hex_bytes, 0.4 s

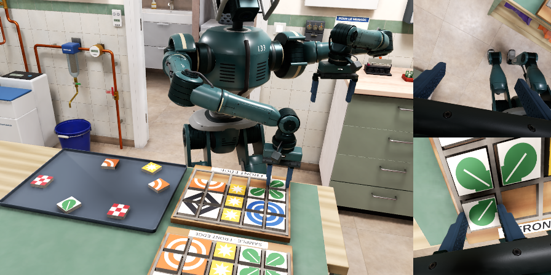R 240 604 883, 0 100 -1, -98 0 21, 47. L 428 396 1079, 0 100 0, -100 0 -5, 110. Base. Camera 640, 1 46 89, 100 -3 0

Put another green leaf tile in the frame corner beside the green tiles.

8018007E68077FA7FE6FB800800800800800800000800800800
